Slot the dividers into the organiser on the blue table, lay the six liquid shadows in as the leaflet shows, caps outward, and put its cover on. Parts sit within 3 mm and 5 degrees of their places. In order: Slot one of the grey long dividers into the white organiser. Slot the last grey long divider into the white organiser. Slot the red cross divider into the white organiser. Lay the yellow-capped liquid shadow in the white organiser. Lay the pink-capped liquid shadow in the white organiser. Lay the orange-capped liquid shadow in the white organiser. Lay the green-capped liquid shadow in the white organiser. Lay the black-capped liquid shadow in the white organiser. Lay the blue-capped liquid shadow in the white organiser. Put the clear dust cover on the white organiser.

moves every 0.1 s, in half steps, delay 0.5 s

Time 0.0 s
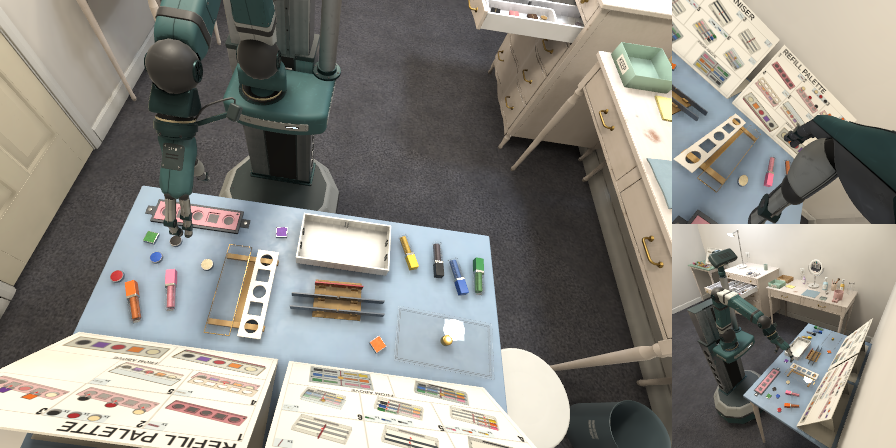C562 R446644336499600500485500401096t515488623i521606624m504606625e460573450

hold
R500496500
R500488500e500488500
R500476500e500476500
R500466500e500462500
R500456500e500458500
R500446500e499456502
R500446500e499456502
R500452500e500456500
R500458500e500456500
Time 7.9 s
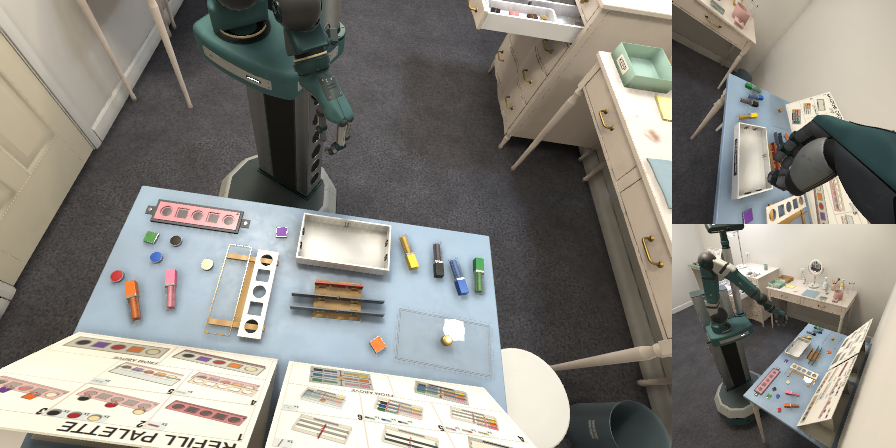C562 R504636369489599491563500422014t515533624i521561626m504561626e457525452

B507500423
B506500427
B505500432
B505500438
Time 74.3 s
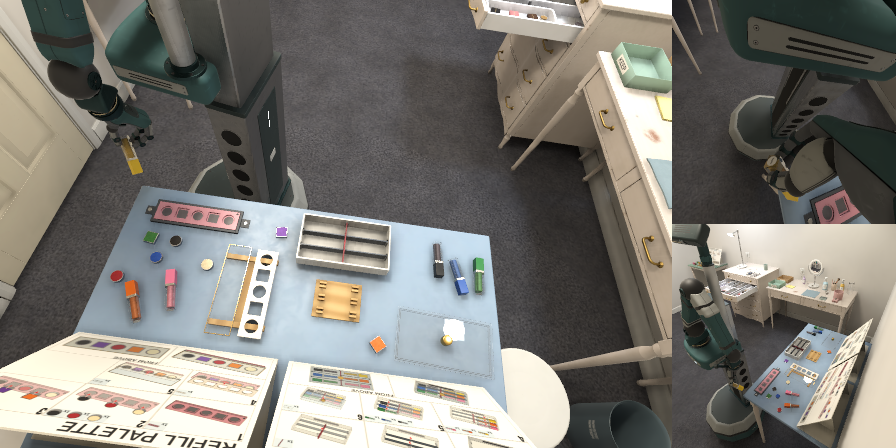C562 R388672394453588489571545555016t516531624i521561625m505563625e406538423

B428497540
B425497541
B424497540
B423497542
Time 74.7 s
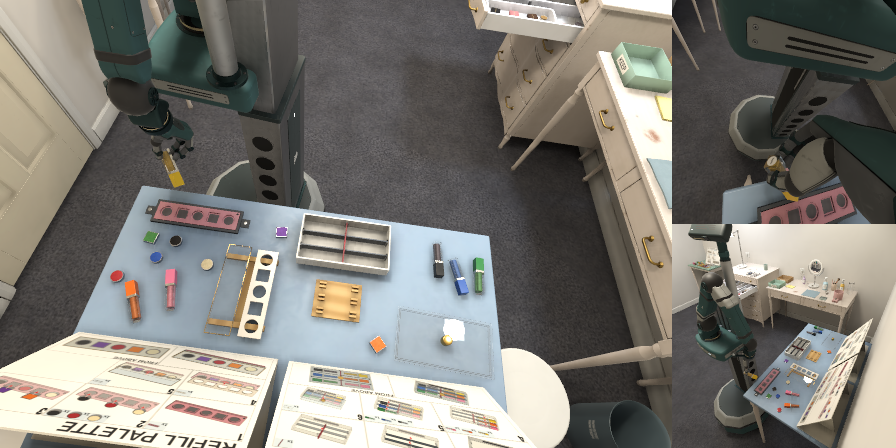C562 R418672385454588485565545561016t516531624i521561625m505563625e430538416

B425497541
B427497540
B430497538
B432497536
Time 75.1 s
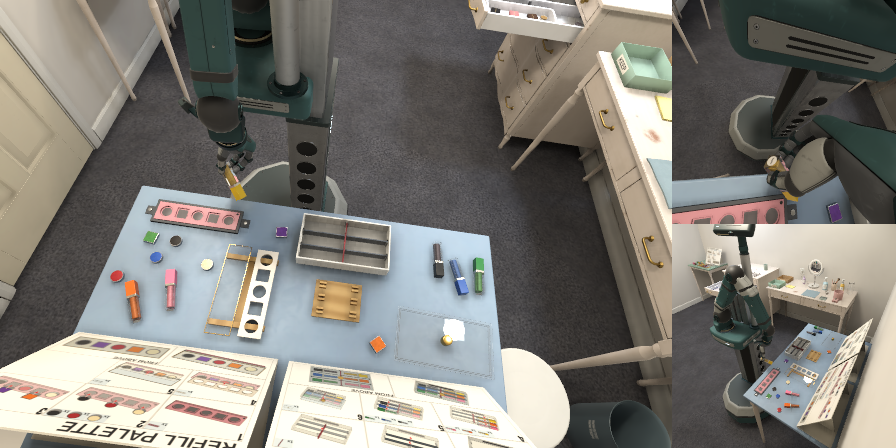C562 R455672377456588480558544569016t516531624i521561625m505563625e464538410

B437498533
B442498530
B449498527
B455499524
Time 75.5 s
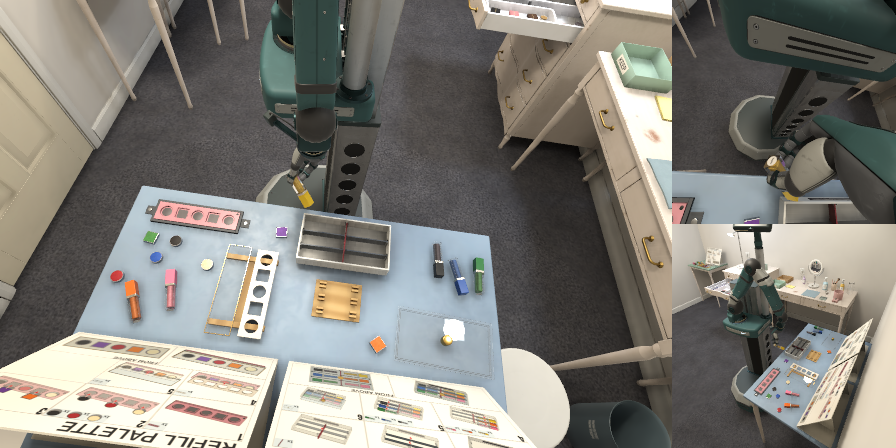C562 R491672374459588475550544574016t516531624i521561625m505563625e500538407

B463499519
B471499515
B479499511
R496500500 B487500506
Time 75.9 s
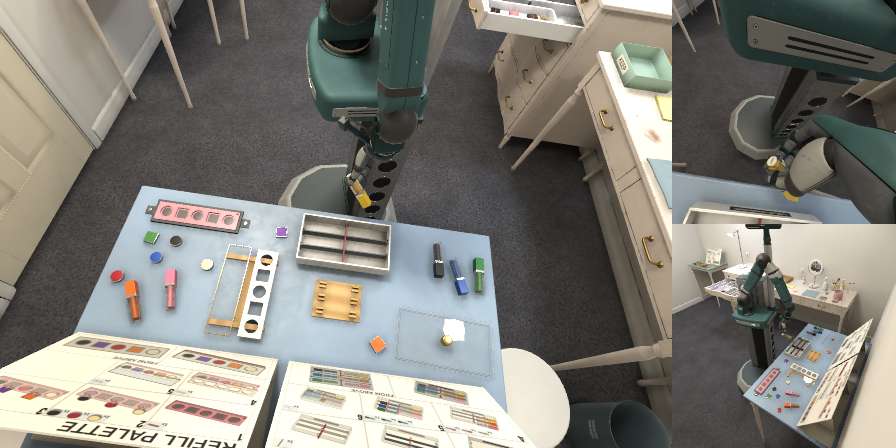C562 R530672375462588471541545579016t516531624i521561625m505563625e531538409

hold
hold
hold
hold
